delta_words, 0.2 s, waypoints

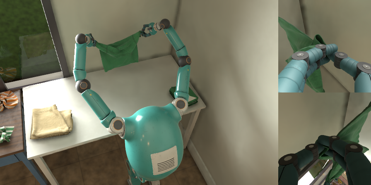R 68 1076 1533, -62 64 46, 24 71 -67, 0, tips 0 -8 145, 12 -3 144, -12 4 147. L -295 1079 1404, 16 65 74, -24 -71 67, 0, tips 0 12 143, 12 13 140, -12 3 144. Base. Camera 1608, 3 76 65, 100 -4 0

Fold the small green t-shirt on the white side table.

R right 0t500527484i500484490m500477487 L right 0t500480489i500507495m500518489 B500500500
